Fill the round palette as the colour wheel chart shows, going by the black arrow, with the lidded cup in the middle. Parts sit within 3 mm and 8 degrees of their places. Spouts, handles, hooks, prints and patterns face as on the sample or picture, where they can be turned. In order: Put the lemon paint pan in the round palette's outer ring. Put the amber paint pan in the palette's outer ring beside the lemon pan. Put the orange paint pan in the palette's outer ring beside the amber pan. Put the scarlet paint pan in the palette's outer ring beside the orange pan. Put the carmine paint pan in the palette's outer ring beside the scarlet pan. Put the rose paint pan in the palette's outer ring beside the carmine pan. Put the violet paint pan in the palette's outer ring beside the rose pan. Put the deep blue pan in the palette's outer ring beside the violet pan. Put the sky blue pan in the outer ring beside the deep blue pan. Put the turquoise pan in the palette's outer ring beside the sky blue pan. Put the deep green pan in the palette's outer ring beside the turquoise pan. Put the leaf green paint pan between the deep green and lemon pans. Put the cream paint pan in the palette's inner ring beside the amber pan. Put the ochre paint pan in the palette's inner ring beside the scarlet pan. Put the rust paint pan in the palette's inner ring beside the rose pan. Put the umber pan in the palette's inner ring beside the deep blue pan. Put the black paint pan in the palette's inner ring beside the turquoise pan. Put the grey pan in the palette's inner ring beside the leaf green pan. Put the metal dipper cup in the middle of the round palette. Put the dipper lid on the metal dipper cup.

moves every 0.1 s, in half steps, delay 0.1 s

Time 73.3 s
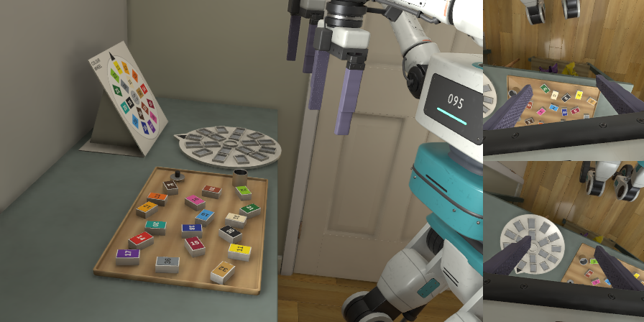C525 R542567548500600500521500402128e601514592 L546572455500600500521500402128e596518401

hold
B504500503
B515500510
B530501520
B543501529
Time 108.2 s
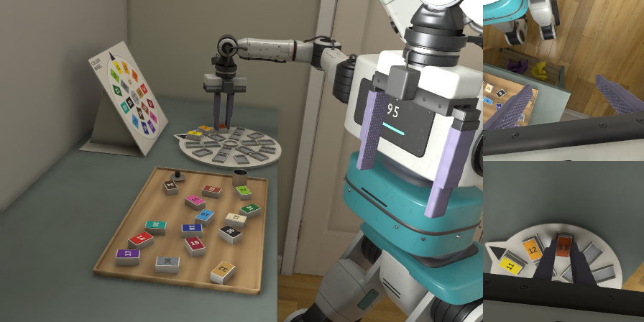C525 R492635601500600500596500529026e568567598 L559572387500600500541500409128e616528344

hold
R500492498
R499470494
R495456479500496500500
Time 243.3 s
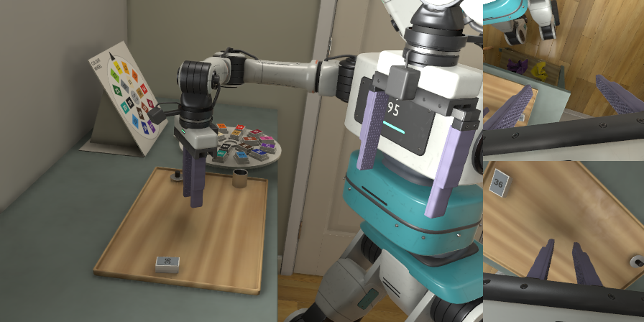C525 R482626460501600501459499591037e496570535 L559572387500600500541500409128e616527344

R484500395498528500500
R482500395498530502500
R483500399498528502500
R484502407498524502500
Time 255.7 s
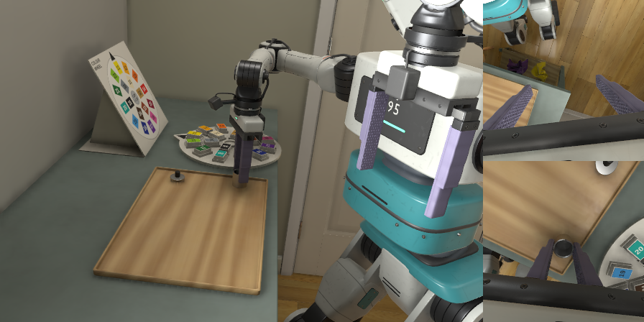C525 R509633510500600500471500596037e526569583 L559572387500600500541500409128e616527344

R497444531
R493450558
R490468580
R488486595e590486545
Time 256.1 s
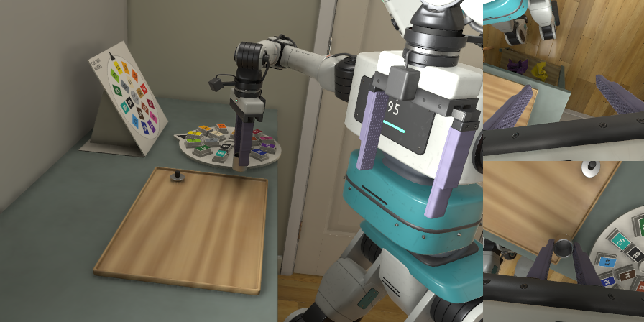C525 R508623517500600500471500596037e532566587 L559572387500600500541500409128e616527344

R489496601e595492538
R489500603e591492529
R487500603e582490520
R487500603e575494515
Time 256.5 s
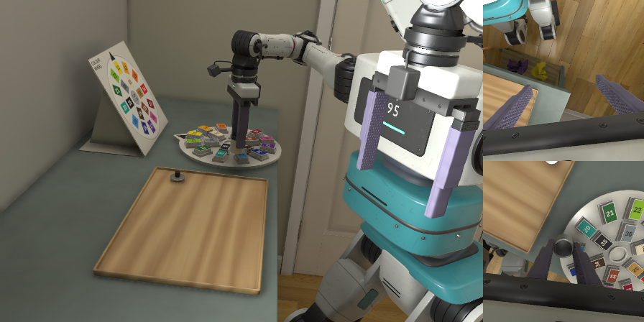C525 R505621538500600499471501596037e553563596 L559572387500600500541500409128e616527344

R487500603e560496507
R487502601
R487508591
R492516578
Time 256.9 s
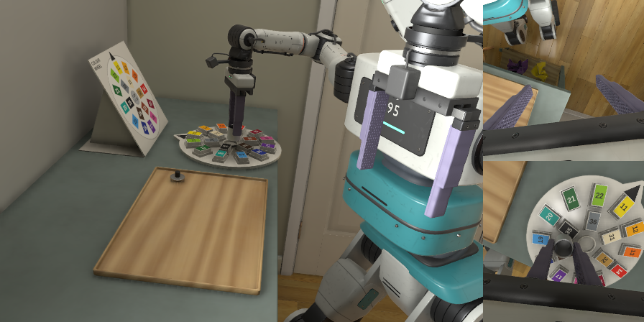C525 R503621561500600499471501596037e568562598 L559572387500600500541500409128e616527344

R494522554
R496526529
R498518512
hold
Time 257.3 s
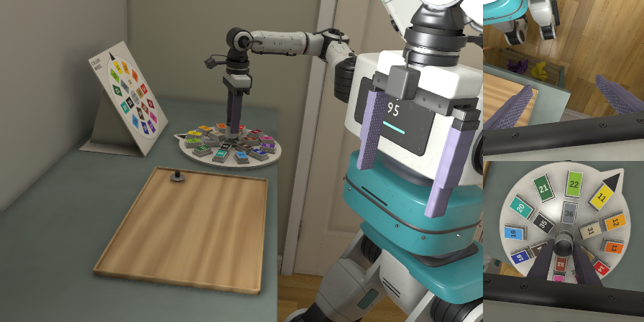C525 R501626573500600500471500596037e572561598 L559572387500600500541500409128e616527344

hold
hold
hold
R500510498
R500520498
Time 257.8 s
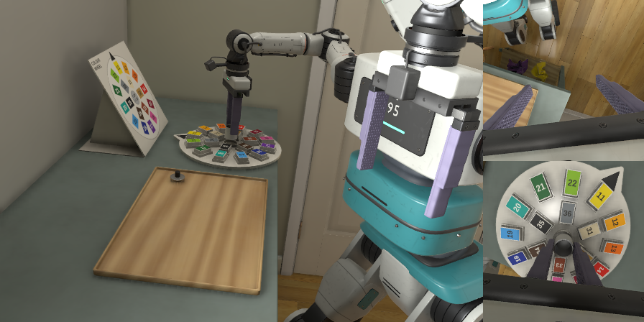C525 R501627574500600500471500596037e572561598 L559572387500600500541500409128e616527344

R500522498
R500518500e498510500
R500514500e498510500
R500510500
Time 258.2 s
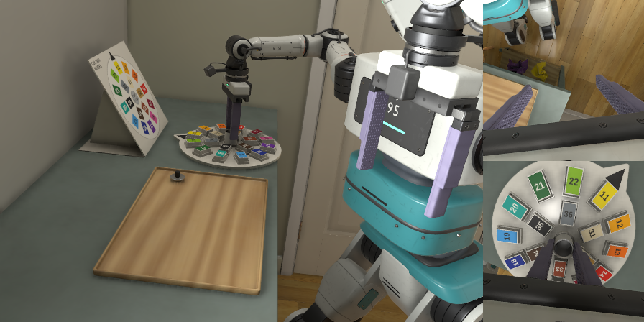C525 R501631573500600500471500596037e572561598 L559572387500600500541500409128e616527344

hold
hold
hold
R500502500500500500511
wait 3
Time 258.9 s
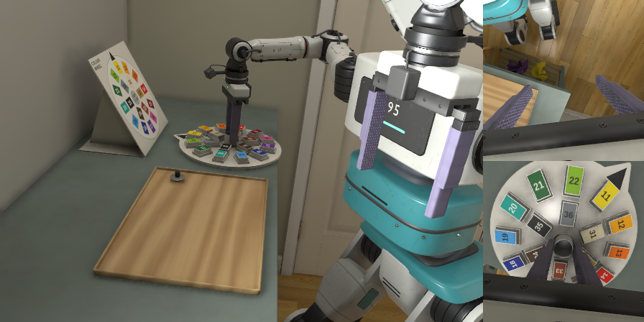C525 R501632573500600500471500596037e572562598 L559572387500600500541500409128e616527344

hold
hold
R500488498
R497464496
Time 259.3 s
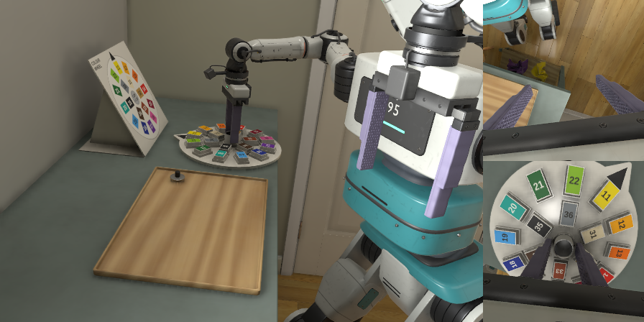C525 R501632573500600500471500596048e572562598 L559572387500600500541500409128e616527344

R489456477500500500479
R474470445
R460486421
R452494410
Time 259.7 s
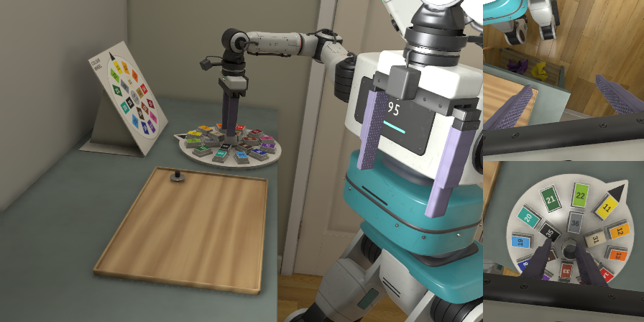C525 R497625565500600500471500596048e567562598 L559572387500600500541500409128e616527344

R451498404
R451502404
R449502405
R449500405
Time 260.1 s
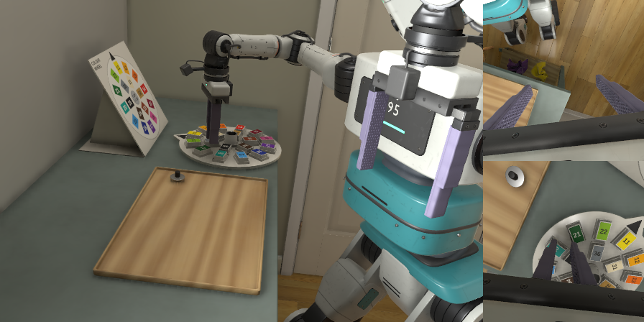C525 R486624545500600500471500596027e546564593 L559572387500600500541500409128e616527344

R451500404
R451500404
R452502408
R457506417e432508439
